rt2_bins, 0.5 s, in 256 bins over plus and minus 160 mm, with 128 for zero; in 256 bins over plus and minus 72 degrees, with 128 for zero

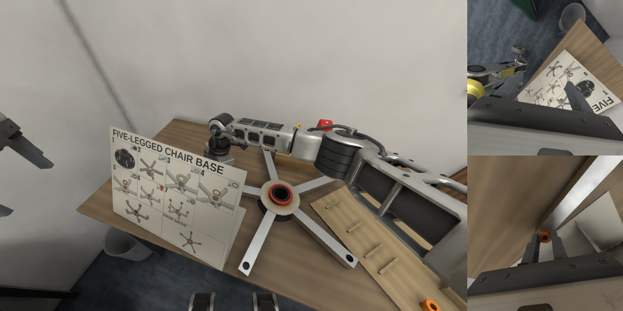R 460 65 67, -11 15 -98, -83 -56 0, 23. L 269 360 304, 0 0 -100, 99 12 0, 84. Base. Head 0 46. Camera 120 0 528, 69 0 -72, 0 -100 0

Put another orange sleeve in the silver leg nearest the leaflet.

0 128 129 126 121 123 128 255 128 128 128 128 128 128 60 128 128 128 128 128
